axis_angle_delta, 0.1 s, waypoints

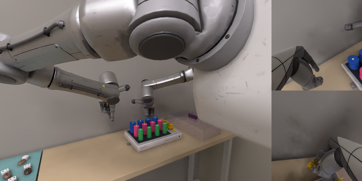R 718 -98 59, 4 -3 -100, 78 -63 5, 0, tips 17 39 134, 17 62 135, 7 47 77, -11 43 68. L 621 180 165, -1 -10 -100, -100 -4 1, 7, tips 16 -34 134, 17 -68 135, 7 -47 80, -11 -43 71. Base. Camera -109 379 466, 88 -42 -21, -43 -90 -2

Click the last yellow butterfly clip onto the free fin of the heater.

right position: -0.2 -0.1 2.6; rotation: 0.14 0.33 -0.93 1.4; thumb: 0.1 1.2 -0.4; index: 0.2 -1.0 -0.3; middle: 0.0 0.0 -0.2; ring: 0.0 0.0 -0.2
left position: 0.0 -0.1 0.0; gripper: 0.7; thumb: 0.0 0.0 0.0; index: 0.0 0.0 0.0; middle: 0.0 0.0 0.0; ring: 0.0 0.0 0.0
base: 0.0 0.0 0.0
